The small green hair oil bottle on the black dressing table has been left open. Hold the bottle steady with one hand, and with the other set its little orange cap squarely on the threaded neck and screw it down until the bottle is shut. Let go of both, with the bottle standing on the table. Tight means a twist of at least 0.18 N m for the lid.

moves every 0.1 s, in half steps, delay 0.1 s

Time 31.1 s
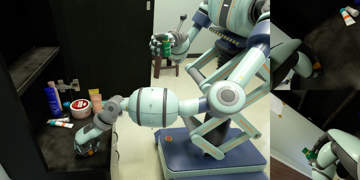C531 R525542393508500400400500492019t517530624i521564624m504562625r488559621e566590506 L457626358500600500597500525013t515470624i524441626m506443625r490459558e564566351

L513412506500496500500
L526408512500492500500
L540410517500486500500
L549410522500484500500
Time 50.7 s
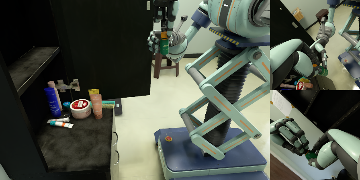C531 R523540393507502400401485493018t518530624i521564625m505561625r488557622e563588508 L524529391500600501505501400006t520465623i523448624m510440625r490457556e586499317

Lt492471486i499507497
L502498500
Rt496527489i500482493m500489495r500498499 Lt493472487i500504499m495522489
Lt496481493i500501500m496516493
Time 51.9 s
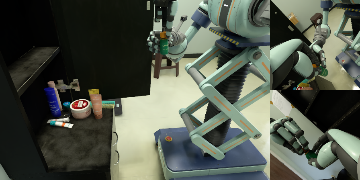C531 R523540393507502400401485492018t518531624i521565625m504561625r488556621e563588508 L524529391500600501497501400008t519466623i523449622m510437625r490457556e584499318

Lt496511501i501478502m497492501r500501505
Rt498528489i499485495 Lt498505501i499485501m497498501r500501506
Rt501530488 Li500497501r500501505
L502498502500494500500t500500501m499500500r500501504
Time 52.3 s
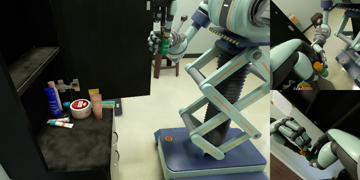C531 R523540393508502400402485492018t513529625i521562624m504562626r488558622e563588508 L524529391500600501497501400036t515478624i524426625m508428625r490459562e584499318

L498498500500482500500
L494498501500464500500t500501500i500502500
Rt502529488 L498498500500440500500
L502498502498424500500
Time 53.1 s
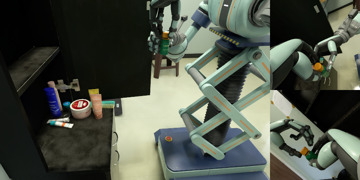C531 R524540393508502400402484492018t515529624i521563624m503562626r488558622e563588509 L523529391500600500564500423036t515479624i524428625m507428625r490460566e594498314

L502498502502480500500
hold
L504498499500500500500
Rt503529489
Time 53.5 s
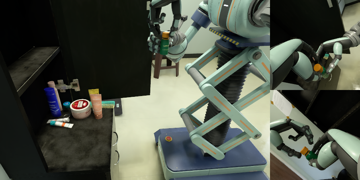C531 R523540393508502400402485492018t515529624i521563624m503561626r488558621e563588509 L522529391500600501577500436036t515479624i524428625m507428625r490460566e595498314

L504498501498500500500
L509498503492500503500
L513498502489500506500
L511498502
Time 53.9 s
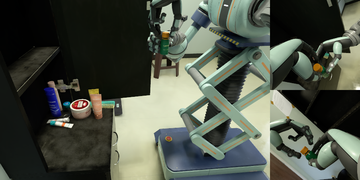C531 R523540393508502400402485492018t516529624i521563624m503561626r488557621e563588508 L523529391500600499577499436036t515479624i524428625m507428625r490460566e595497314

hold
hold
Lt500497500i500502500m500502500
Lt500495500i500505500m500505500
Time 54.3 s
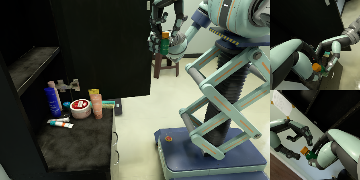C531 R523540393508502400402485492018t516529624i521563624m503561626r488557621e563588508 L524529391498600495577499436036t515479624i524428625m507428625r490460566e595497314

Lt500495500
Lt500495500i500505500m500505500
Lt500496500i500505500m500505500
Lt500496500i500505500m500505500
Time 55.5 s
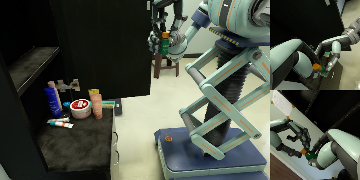C531 R523540393508502400402485492018t516529624i521563624m503561626r488557621e563588508 L524529391498600496577499436015t515471625i524443626m506438625r490460566e595497314

Lt501481494i498508497m500509497r500500497
Lt501479492i498510496m499511495r500500497
Lt502476491i498512495m499512494
Lr500500497
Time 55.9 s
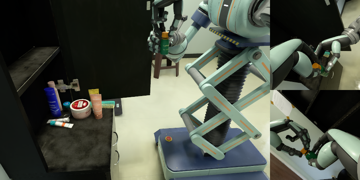C531 R523540393508502400402485492018t517529624i521563625m503561625r488556621e563588508 L524529391498600496577499436013t516468624i523442625m506439625r490460562e595497314

Lr500499497
hold
hold
L502498500t501477491i498511496r500499498
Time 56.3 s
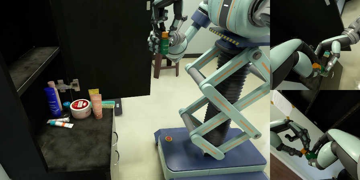C531 R523540393508502400402485492018t517529624i521563625m503561625r488556621e563588508 L524529391498600496577499436012t516468624i524443625m505439625r490459558e595497314

hold
hold
L504498499500514500500r500499499
Rr499500500 L504498499498528498500
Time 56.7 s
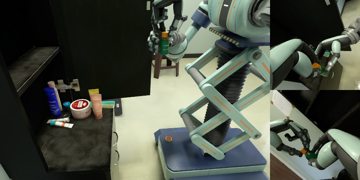C531 R523540393507502400401485492018t517529624i521564625m503561625r488556621e563588508 L524529391498600496577499436012t516468624i524443625m505439625r490458556e595497314

L502498500500532498500
L502498500500532498500
L504498499500532500500e477492510
L504498499500530500500
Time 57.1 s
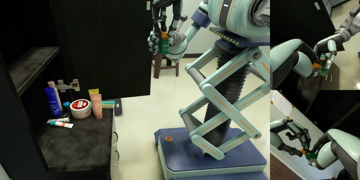C531 R523540393507502400401485492018t517529624i521564625m503561625r487557621e563588508 L524529391498600495561497421011t517467624i524443625m505439625r490457556e594498314

L504496499500520500500t497477491i497512495m500512495
Lt497474489i497514494m500514494
Lt497471487i497516493m500515493
Lt497469486i497517492m500516492
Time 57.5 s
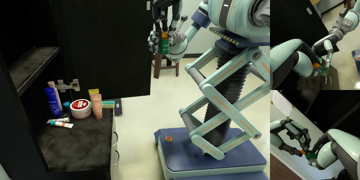C531 R523539393507502400401485492018t517529624i521564625m503561625r487557621e563588508 L524529391497600496549497413010t519467624i523443625m505440625r490457556e593497315

L502498502500502500500i497516493
L502498500500512498500t496470486
L502498500498522498500
L502498500498526498500
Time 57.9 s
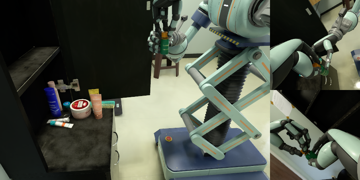C531 R523539393507502400401485493018t517529624i521564625m503561625r487557621e563588508 L524529391498600496546497411009t519466624i525444624m504440625r490457556e593497315

L504498499500526498500
Rt499529489 L504498501500518500500t494472487i495513494m502517491
hold
Rr501497499
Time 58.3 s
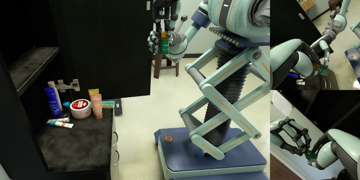C531 R523540393507502400401485493018t518529624i521564625m503560625r487556621e563588508 L524529391498600495530496405008t519465623i525445624m504440625r490457556e590498316

hold
Lt497478491i499509496m498513494
Lt498492498i500503499m499505498
Rt498529489r500499500 Lt501500500i500499500m499500500
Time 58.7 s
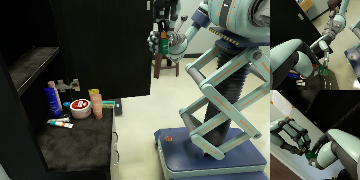C531 R523540393507502400401485493018t518530624i520564625m503560625r488555621e563588508 L524529391498600495530496405008t518466624i522446624m508439625r490457556e590498316

Lm501499500
Lt500500499i499499500
L502498500m501499500
Lt499502500i500498500m500497500
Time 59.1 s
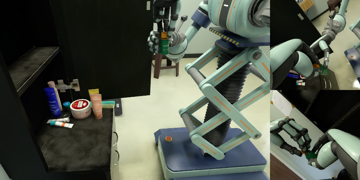C531 R523540393507502400401485492018t518530624i520564625m503560625r487556621e563588508 L524529391498600495530496405013t519469624i522443624m508437626r490457556e590497316

Lt498506500i500491500m500493500r500501503
Lt496507500i501488500m499493499r500502506
Lt497505500i501489500m499497499r500503507
Rt498529488r500499500 L504498501500498500500t498501501i501496501m499500500r500501506
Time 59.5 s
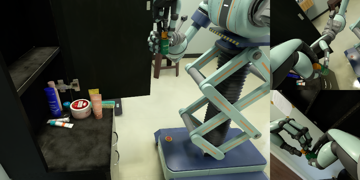C531 R523540393508502400402485492018t517530625i520564625m503561625r487556621e563588508 L524529391498600495530496405025t517474624i522435624m508431625r490458559e590497316

L504498501502484500500t499501501i501499501m499500501r500500504
L502498502502468502500r500500503
L502498502501446504500t500501500m500499500e508488501
L504498501501428504500
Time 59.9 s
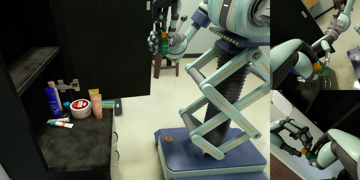C531 R523540393508502400402485492018t516530624i521564625m503561626r487557622e563588509 L524529391498600496541497409030t515476625i524431625m506430626r490460565e592498315

L504496501501428504500
L502498502503444504500
L500498502502464502500
L502498500500484500500
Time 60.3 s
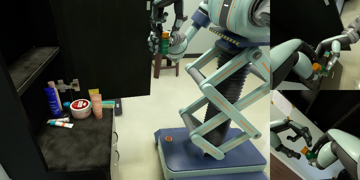C531 R524539393508502400402484492018t516530624i521564625m503561626r487557622e563588509 L524529391498600495579499439031t515476625i524431625m506430625r490460566e596496314

hold
hold
L502498500503500495500
L499498496505500493500t500497500i500502500m500502500
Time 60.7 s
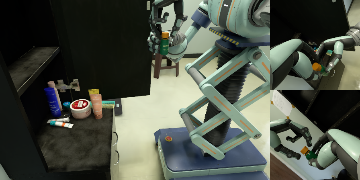C531 R523540393508502400402485492018t516530624i521564625m503561626r487557622e563588509 L524529391498600495583499444031t515476625i524431625m506430625r490460566e595495314

L499498496505500495500t500494500i500506500m500505500
L502498500502500498500t500491500i500509500m500508500
Lt500495500i500506500m500510500
Lt500495500i500506500m500505500
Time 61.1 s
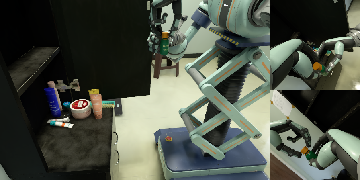C531 R523540393508502400402485492018t516530624i521564625m503561626r487557622e563588509 L523529390502600498583497444021t515471625i524436626m506435625r490460566e595496314

Lt500499500i500502500m500500499
L502498500t501485495i499507497m499505497r500500499
Lt503472489i497513495m499511495r500500497
Lt504465483i497518492m499516492
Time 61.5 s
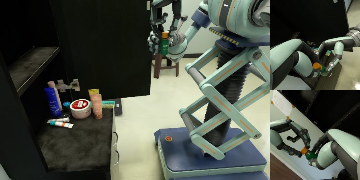C531 R523540393508502400402485492018t516530624i521564625m503561626r487557622e563588509 L523529391502600498583497444015t515469625i524439626m506439625r490460566e595495315

Lr500500497
Lt504467484i496519492m499516492r500500497
Li495518493
Lr500500497
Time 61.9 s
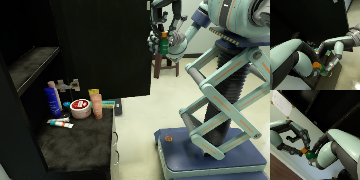C531 R523539393508502400401485492018t516530624i521564625m503561626r487557622e563588508 L523529391502600498583497444011t515466624i525440625m505439625r490460562e595496315

Rt500528489m502488495r500499499 L502498500500502500500
L502498500500514500500t504469485m501515493r500499497e487496504
L502498500502528500500t503470486
Rr500498499 L502498500502536500500t503471487i496518493m501514494r500499498
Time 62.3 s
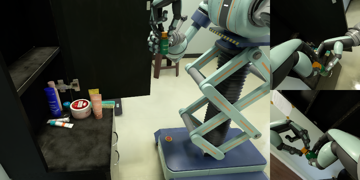C531 R523540393508502400401485492018t517530624i521564625m504562626r487557621e563588508 L523529391502600498581497441011t516466624i525440625m504440624r490460559e595496314

L502498500500538500500
L502498500500538498500t500472488m501512494r500499499
L502498502502534498500t498473488i496517493m501511495
L502498502502522500500t496474489m501510495r500499499
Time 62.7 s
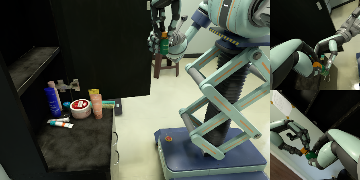C531 R523540393507502400401485492018t517530624i521564625m504562626r487556621e563588508 L523529390502600498561497421011t519466624i525439626m505442624r490458557e594497315

Lt495475489m501509495r500499499
Lm501509496
Lt494475490
L504498501500502500500t495473489
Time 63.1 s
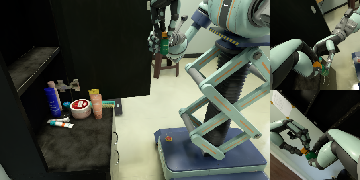C531 R523540393507502400401485493018t517530624i521564625m504561626r487556621e563588508 L523529390502600498554498416012t519467624i523438626m506442624r490457556e593497315

L504500501500514498500
L504500499500526498500e472492511
Rt500527489i500485495m500487494r501498499 L502498500500532500500
L502498502500532500500t498474489i498517493
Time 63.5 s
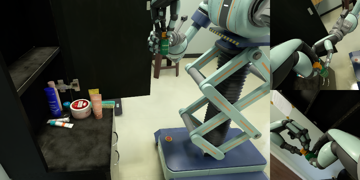C531 R523540393507502400401485492014t516533624i521562624m504561626r487555621e563588509 L523529390502600498545497411012t515467624i523439626m506441625r490457556e592497315

Rt503512495i500490497m500495498r501499500 L501500504502520500500t503474490i498514495m499512494
Rt502501500i499497499m500499500r500501501
Rt501496502i499500500m500501501 Lt512476492i498509497m499514493
Rt500491503i500503501m500502501r500502501 L504498501
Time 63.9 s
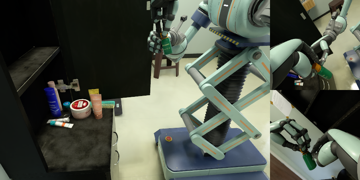C531 R523540393507502400401485493000t515548619i521557623m504553623r488554620e563588509 L523529390502600498531497405010t505466623i524444624m506438626r490457556e590497316

Rt500490504i500503501m500502501 Lt513479493i498508497m499513493
Rt501494503i500500501m500500501 Lt512480494m499512494
Rt501497502i500498500m500499500 Lt512481494i497507497
Rt501500501m500498500r500499500 Lt511481494m499511495
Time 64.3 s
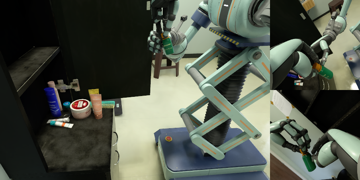C531 R523540393507502400401485492000t514543621i521559624m504555624r488556621e563588509 L523529390502600498531497405012t509467624i524442625m507438626r490457556e590497316

Rt502501500i500497499m500498499 Lt510481494m499510495
Rt502501500i500497499m500498499 Lt508482494
Rt502502500i500496499m500497499r500499500 Lt505482494m500508495
Rt502502499 Lt503483494m500507496
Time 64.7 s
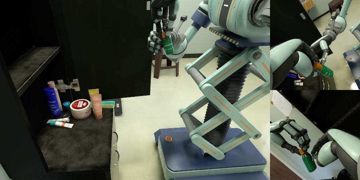C531 R523540393507503400402485492000t514546620i521557624m504553624r488555621e563588509 L523529390502600497531497405013t516468624i523439625m506440625r490457556e590497316

Rt502503499i500496499m500497499r500499499 Lt501483495m500506497
Rt502504499i500495499m500496499r500499499
Rt502505499i500494498
Rt502506498i499494498m501495499
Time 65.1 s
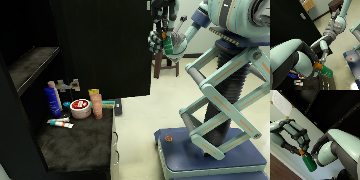C531 R523540393507503400401485492000t514547620i521556624m504553624r488554620e563588509 L523529390502600498531497405014t516469624i523440625m506440625r490457556e590497316

Rt503508497i499493497m501495498
R506496499t503509496i499492497m501494497
R505498515500500498500t503510496i500491497m500494497
R503498528499500496500t502503499i500495499m500496499r500501500
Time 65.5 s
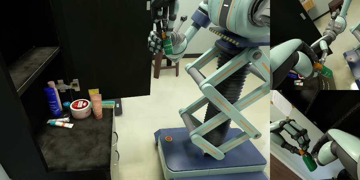C531 R523540393507503400401485492000t514548620i520556624m504552625r488553620e563588509 L523529390502600498531497405014t515469624i523440625m506440625r490457556e590497316

Rt500489504i501504502m499500501r499501501
R503498506t500493504i500500502m500500501r499498501
Rt500495503i500498501
R502498502500500498500t500494501i500501500m500506500r500504500
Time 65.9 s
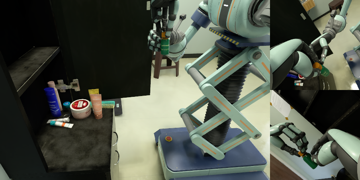C531 R523539397507502400401486492000t515541623i521557626m504551625r487554621e563588512 L523529391502600498531497405013t515469624i523440625m506441624r490457556e590497316

R502500512498500490500t500492500i500505499m500510500r500509500
R502504522499500484500t500489500i500510500m500512500r501508500
R504504522499500482500t500489500i500511500m500512500r501510500
R505502515500500486500t500491500i500509500m500509500r500510500
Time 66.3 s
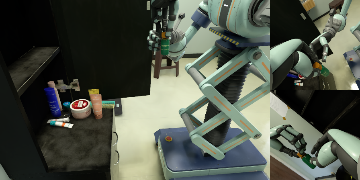C531 R523540399507501400401493493012t515533624i521561625m504560625r487560621e564589514 L523529390502600498532498405013t515469624i523440625m506441624r490457556e590497316

R503502508501500492500 Lt501482494i499510497m500505498
hold
R502498502m500501500
hold
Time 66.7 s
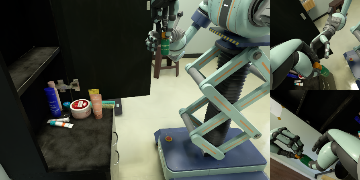C531 R523540402507500400400500493030t515525624i521569625m504569625r487570621e564589515 L523529390502600498532498405013t515468624i524440626m506440625r490457556e590497316

hold
hold
hold
R502498500
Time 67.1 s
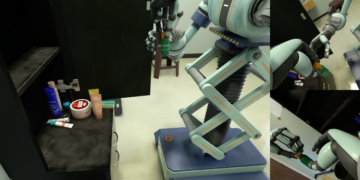C531 R523540402507500400400500493030t515524624i521569625m504569625r487570621e564589515 L523529390502600498532498405013t514468624i524440626m506440625r490457556e590497316

hold
hold
R504498499
Rt500499501i500502501m500501500 Lt504483494
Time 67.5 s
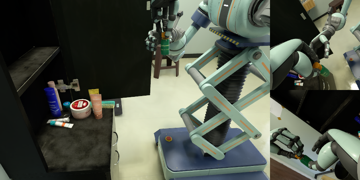C531 R523540402507500400400500493030t515524624i521569625m504569625r487570621e564589515 L523529390502600498532498405013t514468624i524440626m506440625r490457556e590497316

Rt500490502i500512502m500507501r500494497
Rt500478502i501521502m501519502r501478484
Rt501470499i502530499m502529501r503470463
Rt501473497m502529499r503479454
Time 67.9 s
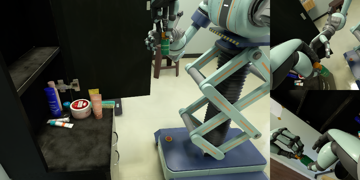C531 R523540402507500400400500493050t514514626i521581628m504577627r487561616e564589515 L523529390502600498532498405013t515468624i524440626m506440625r490457556e590497316

Ri502515497r502493463
Rt500493498i501506498
hold
Ri500499500r500500498
